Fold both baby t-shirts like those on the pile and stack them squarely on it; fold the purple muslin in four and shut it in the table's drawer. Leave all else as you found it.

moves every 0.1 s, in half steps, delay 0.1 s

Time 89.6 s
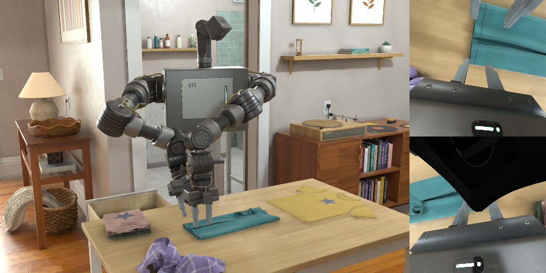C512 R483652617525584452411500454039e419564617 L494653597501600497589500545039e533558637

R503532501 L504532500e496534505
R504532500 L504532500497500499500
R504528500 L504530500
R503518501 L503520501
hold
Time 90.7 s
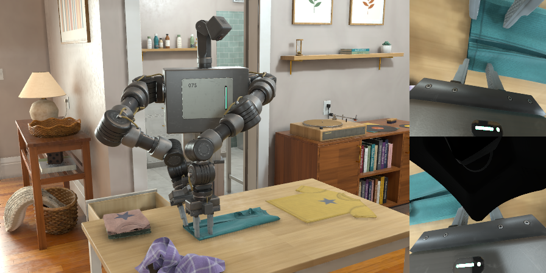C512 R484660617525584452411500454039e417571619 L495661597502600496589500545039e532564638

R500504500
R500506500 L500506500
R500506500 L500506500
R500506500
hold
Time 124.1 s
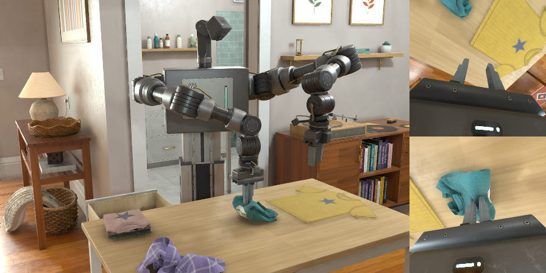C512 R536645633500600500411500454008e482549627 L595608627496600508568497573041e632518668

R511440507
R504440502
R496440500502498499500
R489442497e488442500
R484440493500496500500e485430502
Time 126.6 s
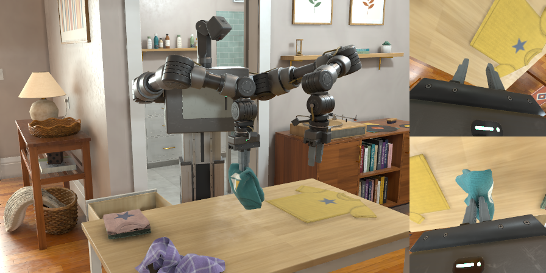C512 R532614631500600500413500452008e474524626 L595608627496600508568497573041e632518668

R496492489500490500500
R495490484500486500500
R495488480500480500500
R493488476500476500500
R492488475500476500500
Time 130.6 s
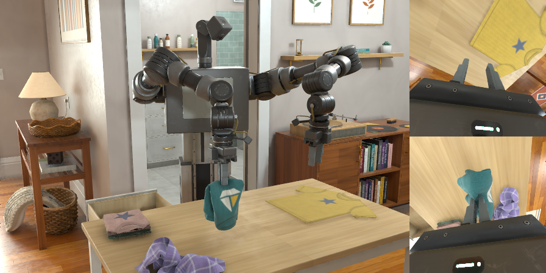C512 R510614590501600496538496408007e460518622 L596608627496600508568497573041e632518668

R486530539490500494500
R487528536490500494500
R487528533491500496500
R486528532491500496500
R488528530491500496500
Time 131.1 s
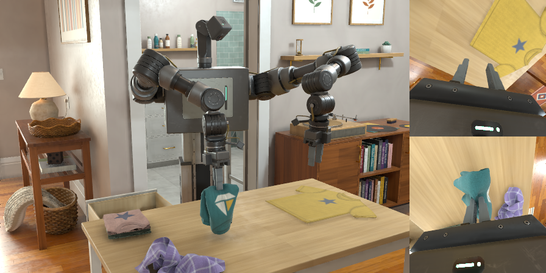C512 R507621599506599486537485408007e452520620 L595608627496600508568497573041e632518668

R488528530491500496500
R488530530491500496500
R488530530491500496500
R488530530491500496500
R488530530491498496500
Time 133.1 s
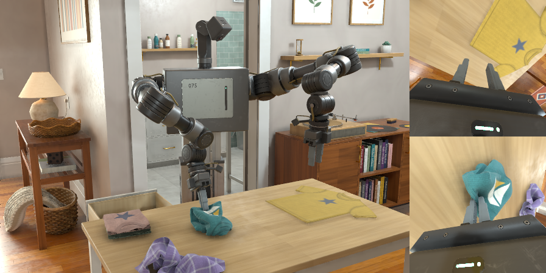C512 R496651627518588455533452419007e455552617 L595607627496600508568497573041e632518668

R493522523488500496500e557536522
R495516515491500496500e553522522
R496510509493500497500e546508519
R496504505e529500510
Re513500506
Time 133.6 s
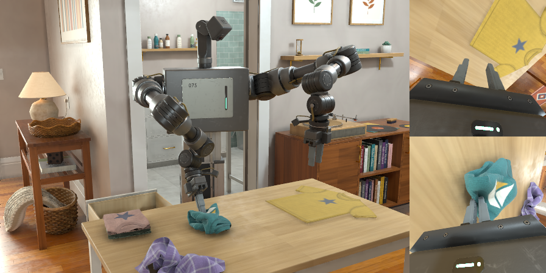C512 R494656632522582448531443424007e467559621 L595608627496600508568497573041e632518668

hold
R500500500
hold
hold
hold
R498500501501500502496
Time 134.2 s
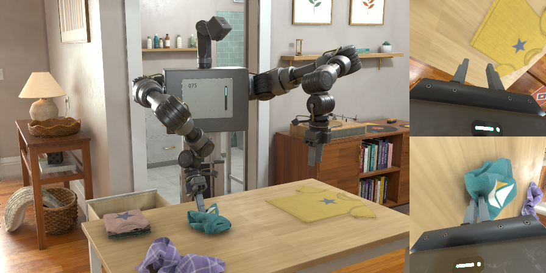C512 R493656632522582447531443424007e469559622 L595608627496600508568497573041e632518668

R498500504504502502511
R497498507507502503500
R496498509509500504521
R494496510512500504500
R494496510512500504505
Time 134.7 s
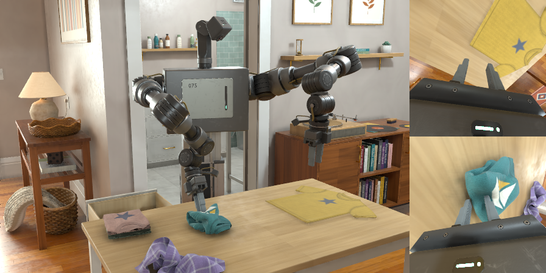C512 R493656633520585451532447421030e467558621 L595608627496600508568497573041e632518668

R495496508509500504500
R499498505507500503500
hold
hold
hold
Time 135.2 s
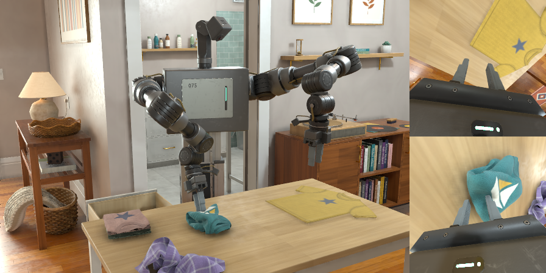C512 R492655635517588456533453418035e463556619 L595608627496600508568497573041e632518668

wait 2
R496490505505500501500
R493478509509500504503
R493454511517500506500
R494436510527500510519
R501422502530500512500
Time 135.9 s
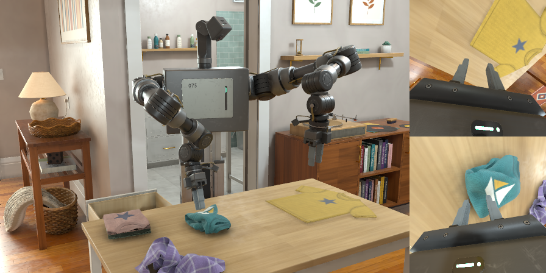C512 R491651636515591462534459416038e460551618 L595608627496600508568497573041e632518668

R510416489530500512519
R523414472530500512500e450406502
R534416456529500510517e459418506
R542422442528500509500e478436511
R545432438526500508505
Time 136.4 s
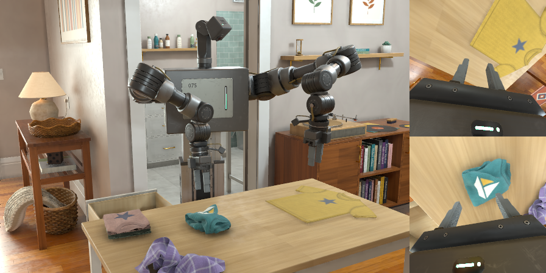C512 R495632632505599485537484408085e447529617 L595608627496600508568497573041e632518668

R538450447520500507500
R529468462512500504500
R514486480
R505496492501500502500
hold
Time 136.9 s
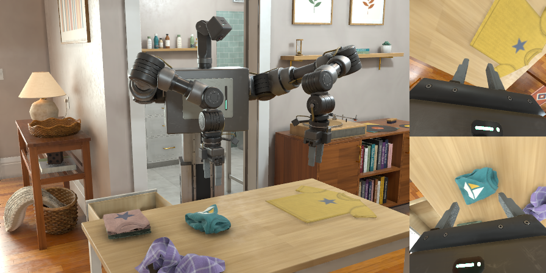C512 R503621621500600500537500407090e449522619 L596608627496600508568497573041e632518668

R498500501
hold
B498500499
B492500494
B482500487
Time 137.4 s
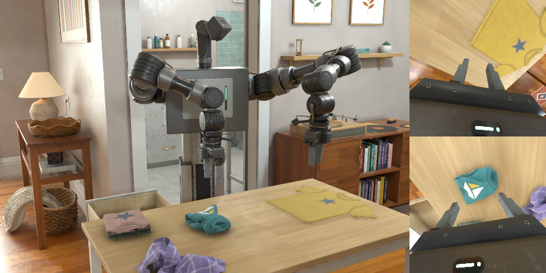C512 R503621621500600500537500407090e449522619 L595608627496600508568497573041e631518668

B472501480
B463501475
L494494506 B455501471
B448502466
B442502460
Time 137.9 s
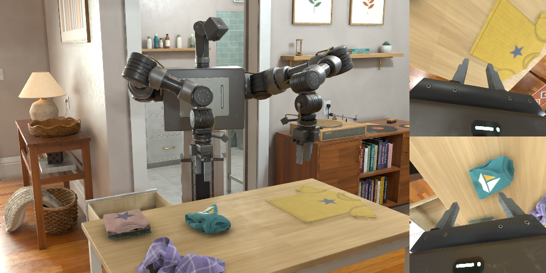C512 R492621637500600500530500405090e439522639 L585608635497600508574496568041e625518674

B437502458
R498498504 L499498503 B433503456
B431503453
B429503453
B430503455
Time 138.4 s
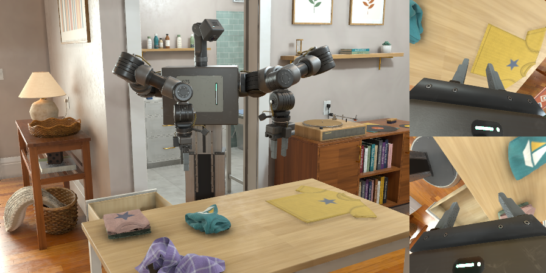C512 R474621673500600500514500401090e422522683 L566608656498600509584497555041e611518688

B432503455
B435503457
B440502460
B447502465
B453502469
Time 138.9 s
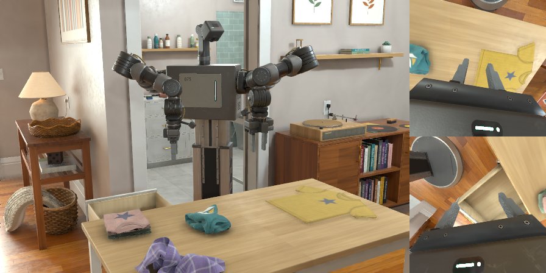C512 R463620713500600500498500400090e413522732 L550607682500600509591497540041e600518705

B461501475
L501502497 B470501482
B480501487
R501502495 L502504496 B489501492
B497500500
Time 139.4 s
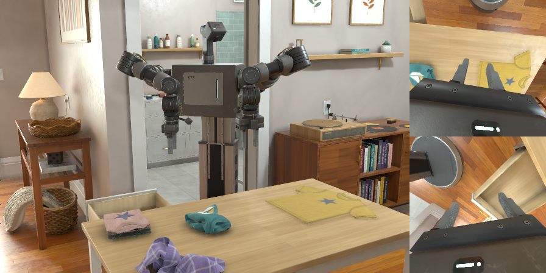C512 R459620735500600500489500401090e411522758 L544607696501600508595497532041e595518715

L500502496 B503500506
B507501514
B509501521
L503500501 B512501528
B515501534
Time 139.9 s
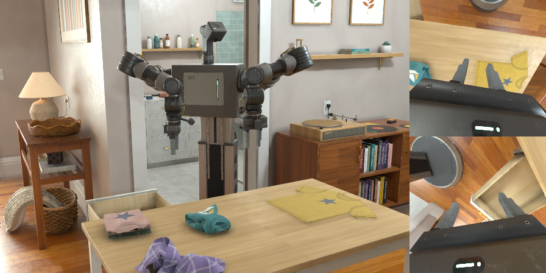C512 R464621730500600500494500400090e415522750 L550608696500600509593497537041e602518718

R502500499 B519501543
B521501548
L502502499 B523501554
R502500499 B525502560
B527502566
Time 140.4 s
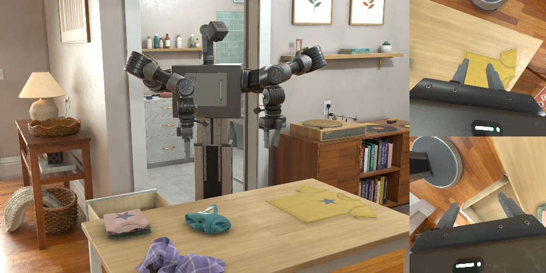C512 R482621713500600500512500401090e432522722 L573608695499600509585497553041e621518728

R503500501500498500500 L503500501 B529502570
R503500501 B531502573
L502500499 B533503578
B534503581
B533503581
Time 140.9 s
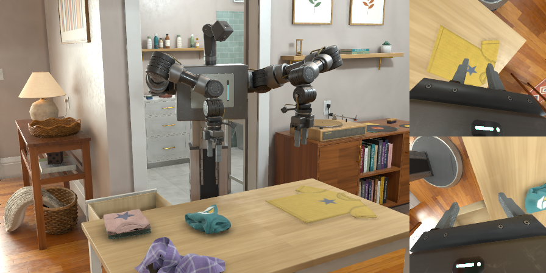C512 R510621697500600500537500407090e457522695 L603608702497600508569497572041e640518743

L502500503 B533503582
B534503584
B535503583
B534503583
B533503582
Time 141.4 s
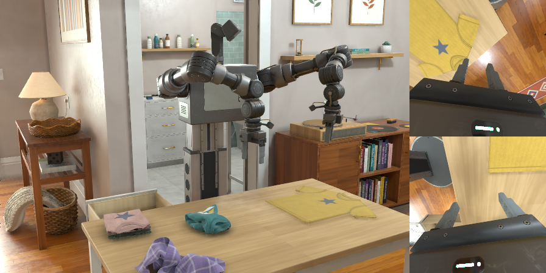C512 R550621686500600500564500423090e500522669 L637608720494600506543497590041e659518770

B532503578
B532503576
B529503570
B527503565
L497498499 B525502559
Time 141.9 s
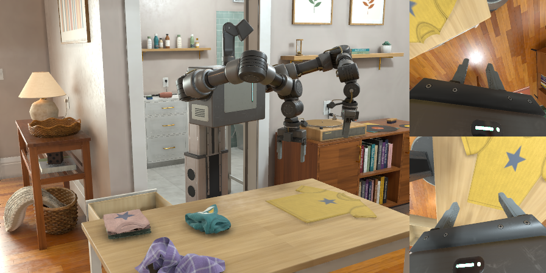C512 R590621689500600500584500445090e546522657 L663608746492600504515497599041e669518801

B523502553
B520502548
B518502543
R497498499 B515501535
L499500498 B512501528
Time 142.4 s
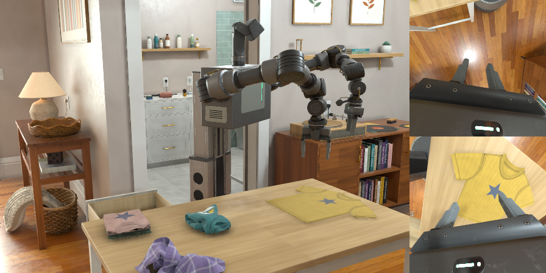C512 R616621697500600500593500464090e580522657 L675608768492600503495497600041e670518823

B509501522
B507501516
R499500498500502500500 L498498497 B503501509
R499500498 L499498498
hold
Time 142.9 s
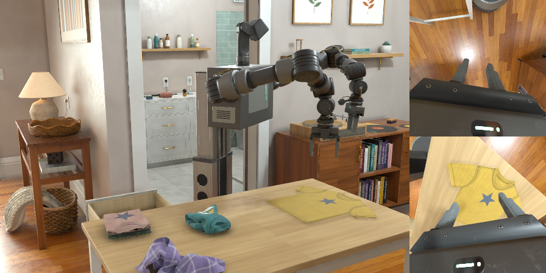C512 R625621700500600500595500470090e591522658 L679608775491600502488497599041e670518829

hold
hold
hold
hold
hold
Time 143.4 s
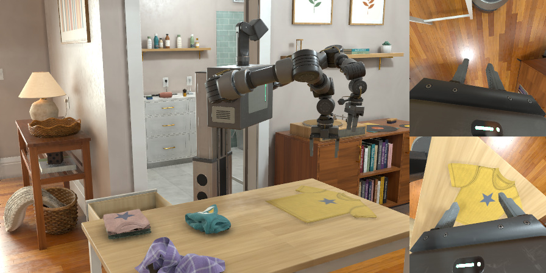C512 R624621700500600500595500470090e591522658 L679608776492600502487497599041e670518830

hold
R505500492500502500497 L493502492 B500500500
R513502483500506500500 L484506481500498500500
R526506466500512500500 L470512465499494498500
R539510449500518500488 L457516447500492496497
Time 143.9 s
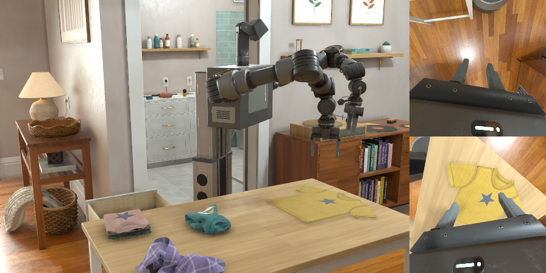C512 R626621699500600500595500468087e591522657 L678608774492600502487497599041e670518829

R548514436500524500500 L446524432500492496500
R551516433500526500493 L439530425500490496500
R551520433499528498500 L438536423498490497500e505512418
R549522438499528498493 L438536423498490497500e502516413
R545526443499528498500 L441538424500490496500e500520409
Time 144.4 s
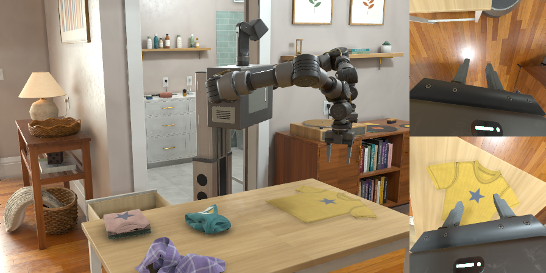C512 R637624685499600500587501450068e591527655 L665614758495600501479498598038e672521813

R541526448500528500492 L441542424500488496500e496528407
R536528455500528500500 L443544424498488497500
R531530463499528498495 L446544425498488497497
R527532468499526498500 L447546427498490497497
R523534472499524498495 L448548428498490497500
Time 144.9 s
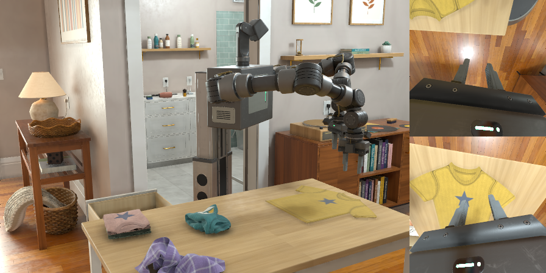C512 R647631673499600500572501431048e594535656 L651625739498600500469499595038e671528790

R521538476499524498500 L448552428499490498500
R518542480499522498496 L451556429500488500500
R517546481500522500500 L453560428500488500500e462552416
R516548484500520500496 L455562432499488498500e457552421
R512548488500520500500 L460560437499490498500e462550432
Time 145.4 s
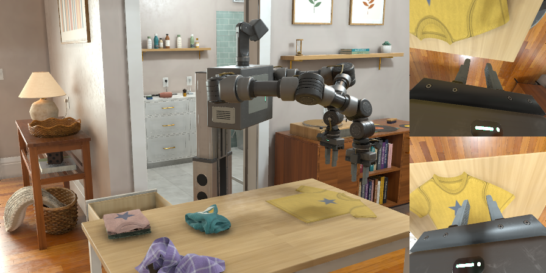C512 R652641667500600500557500418039e596545659 L639638722499600501460499592035e664540768

R507544491499516498500 L467554448499492498500
R502532496499512498500 L476540463498494501500
R503520501499508498500 L484526477498496501500
L494512490
R501502502 L498504497
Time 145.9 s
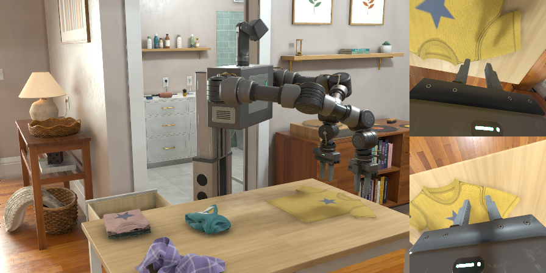C512 R654650665500600500546500411035e598553662 L631650710500600500454500589035e656550756

hold
hold
R502514496 L500514500
R506530494 L503528501
R507540496 L504538502
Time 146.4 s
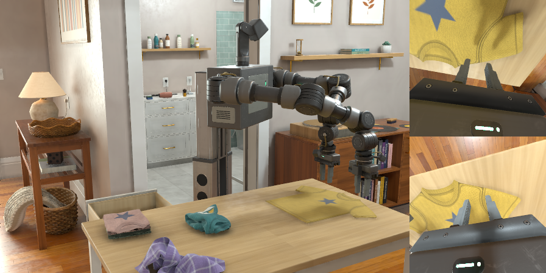C512 R654652664500600500546500411035e598554663 L631652709500600500454500589035e656551756

R509540495 L505538501
R510538497 L503540501
R506536494500500500500e508548537 L503536501
R503524498e505536527 L503524501
Re503516512 L503508501499500498500
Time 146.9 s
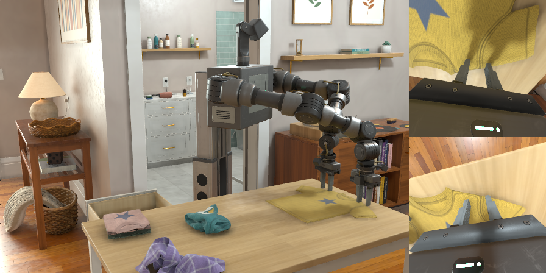C512 R656662663500600500546500411035e600566672 L632662709500600500454500589035e654559755

hold
R500500500500500500497 L498498501500500500497
hold
L500500500
hold
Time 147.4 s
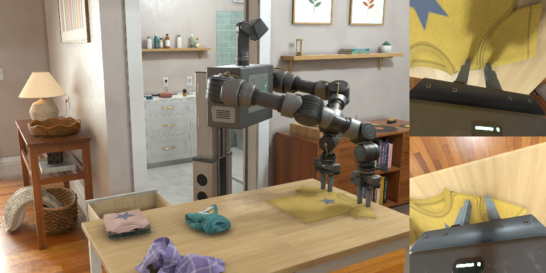C512 R656662663500600500546500411032e600566672 L632662710500600500454500589032e654559755

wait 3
R500502500500500500503 L500504500500500500503
R500506500 L500506500
R500508500 L500508500
R500506500500500500497 L500506500
R498508501
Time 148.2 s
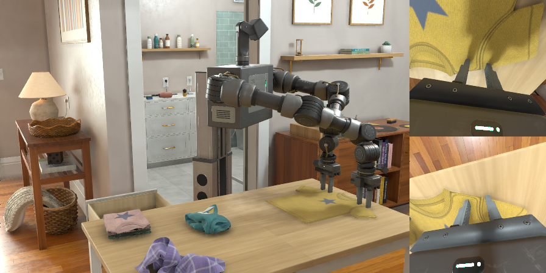C512 R656663663500600500546500411035e600567673 L632663709500600500454500589034e654560755

L500506500
R500506500
hold
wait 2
R500506500500500500503
hold
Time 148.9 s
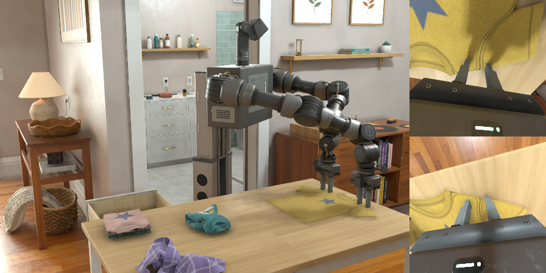C512 R656663663500600500546500411032e600567673 L632663710500600500454500589034e654560755

hold
R500506500498500501497
hold
R500506500500500500500
hold
